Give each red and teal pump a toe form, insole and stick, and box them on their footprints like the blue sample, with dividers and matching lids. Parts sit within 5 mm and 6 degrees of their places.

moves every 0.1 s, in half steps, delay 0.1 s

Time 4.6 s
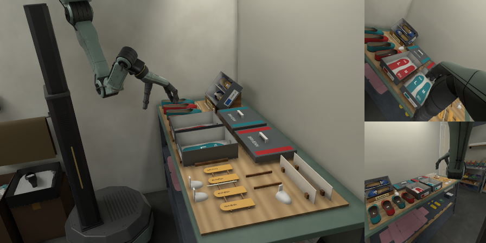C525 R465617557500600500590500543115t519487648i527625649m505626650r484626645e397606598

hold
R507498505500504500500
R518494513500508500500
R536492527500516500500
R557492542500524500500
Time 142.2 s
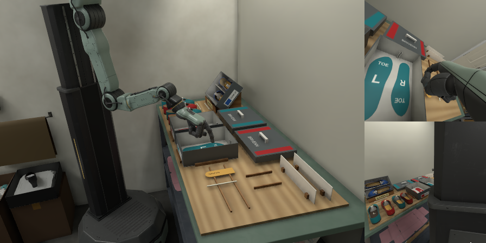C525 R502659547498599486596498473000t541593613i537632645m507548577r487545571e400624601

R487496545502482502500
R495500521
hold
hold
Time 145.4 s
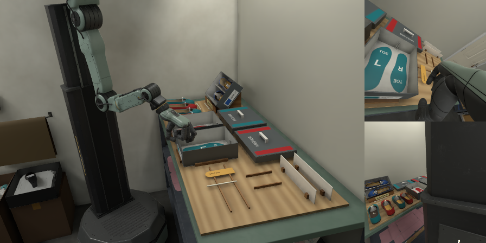C525 R484658532496599487594499465028t521523631i522589631m508553587r486549577e394624599

Rm500500498r500501498 B500500437
Rr500500496 B500500435
Rt500500499i500500499m500500502r500500502 B500500434
R498500500t500499499i500502499 B500500435
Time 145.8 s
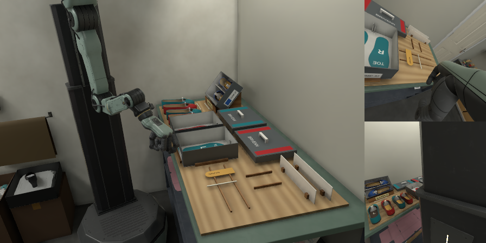C525 R462658510493599488584499445027t522524629i522588631m508552587r487549577e388624595

Rr500500503 B500500437
R500500500i500501500 B500500440
B500500443
B500500448
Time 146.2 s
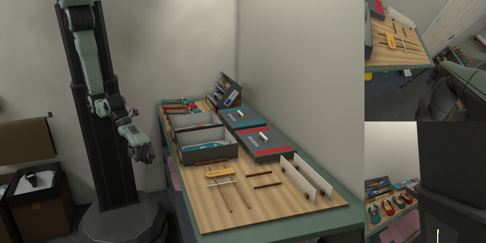C525 R440658495491599490572499430029t522523629i522589630m508552590r486549580e383624593

B500500455
B500500462
B500500469
B500500477
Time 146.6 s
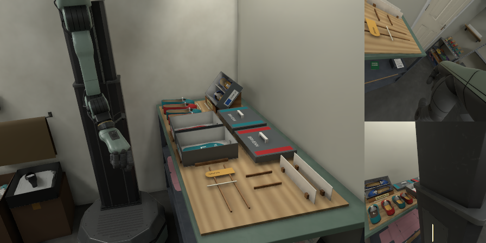C525 R426658489490599491564499423029t522523629i522589630m508552590r486549580e380624592

R502500502 B500500485
R504500501
B504500500
B512500503
